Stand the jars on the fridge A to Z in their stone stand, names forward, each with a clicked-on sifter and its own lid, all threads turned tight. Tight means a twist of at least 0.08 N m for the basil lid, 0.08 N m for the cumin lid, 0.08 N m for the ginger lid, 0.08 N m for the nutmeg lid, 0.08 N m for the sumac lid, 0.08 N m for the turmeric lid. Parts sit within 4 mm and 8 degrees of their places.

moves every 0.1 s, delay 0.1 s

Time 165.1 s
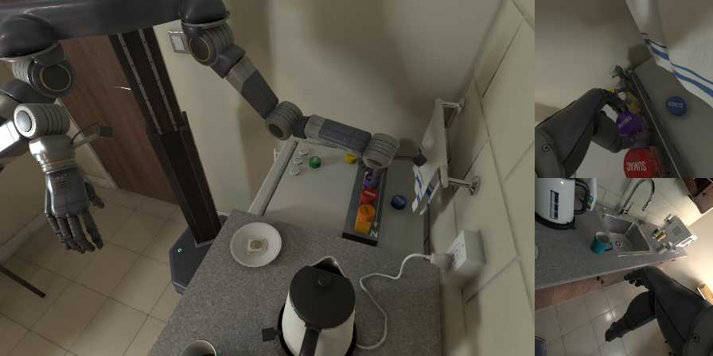C545 R395618344500600500533500406096t515488623i521606624m504606625r487607622l472604602e314598368 L572663412500600500479500402044t515484624i523425625m506425625r490460566l479461560e503615432

L499500502500527500500i500504500m500502500e488520521
L499501502500546500500t500496500i500501500
L498501501500553501500t501488499i500503500m500503499r500500498l500500498
L498500500500553500500t501481498i499506499m500507498r500500497
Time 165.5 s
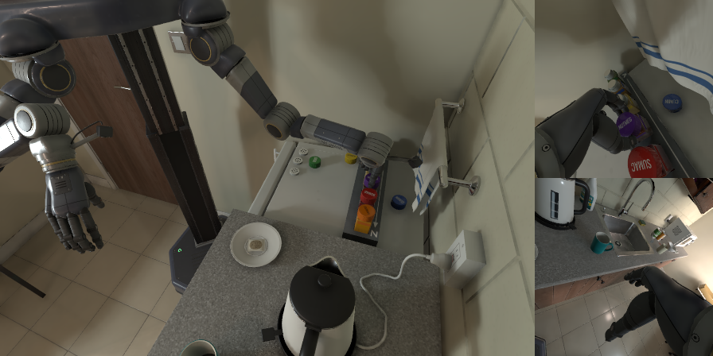C545 R395618344500600500533500406096t515488623i521606624m504606625r487607622l472604602e314598368 L572663412500600500451500413043t515486624i523428625m506428625r490460566l479461560e499621439

L498500500500553500500t501481497i499509498m499508497r500500497l500500497
L499500500500554500500t500481496i499512497m499511497r500500497e475516532
L499500501500554500500r500500497l501499498
L499500501499553500500r500500497l501499498
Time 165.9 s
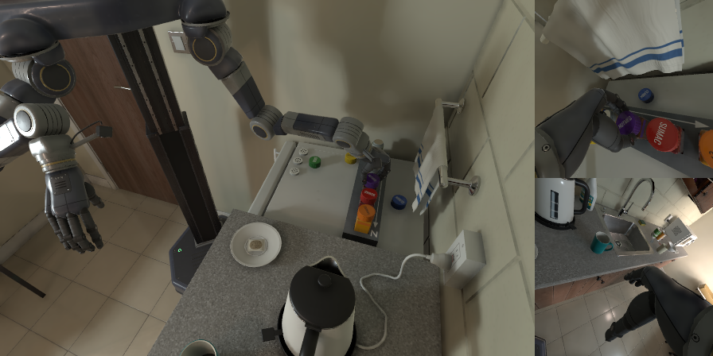C545 R395618344500600500533500406096t515488623i521606624m504606625r487607622l472604602e314598368 L572663412499600500403500474040t516482625i524427625m506428625r490460562l479460557e487631454

L499500501499552500500i499511498r500500497l500499498
L499500501499551500500
L499500501500552500500r500499497l500500498e519489519
L499500502500553500500t500487498i499507499m500506498r500500499
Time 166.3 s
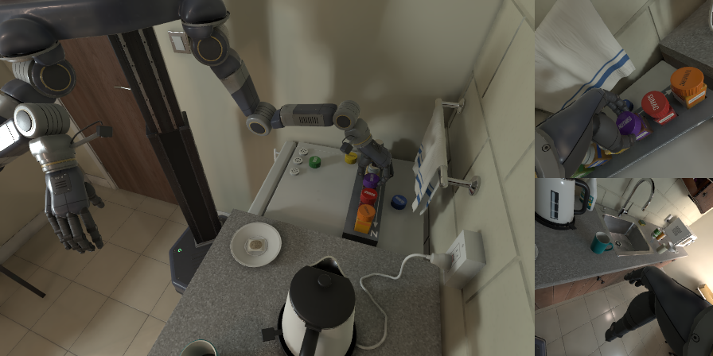C545 R395618344500600500533500406096t515488623i521606624m504606625r487607622l472604602e314598368 L572663412500600500413500550039t515483624i524428625m506429625r491460559l479459554e485632462

L500501503500554501500t500497500i500501500m500501500r500500501l500500501
L500500502499548501500t500501500i500499500m500499500
L499499502499529501500t500502500i500498500m500498500
L499499502500504501500t500503500i500497500m500497500
